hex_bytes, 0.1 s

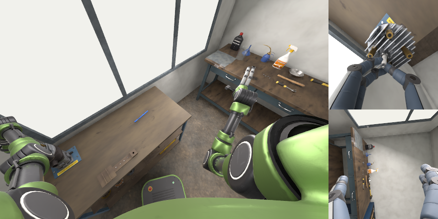R 490 492 562, 46 0 89, 0 -100 0, 126, tips 0 -87 139, 12 86 140, -12 85 140. L -823 740 213, -11 99 8, -16 6 -98, 0, tips 0 6 143, 12 -8 146, -12 3 142. Base. Camera 1029, 0 82 57, 100 0 0

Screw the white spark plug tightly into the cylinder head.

80080080080080080000F8008008008008008008008008008047F080180B84BA94FFF800800800800800800800800800800800800
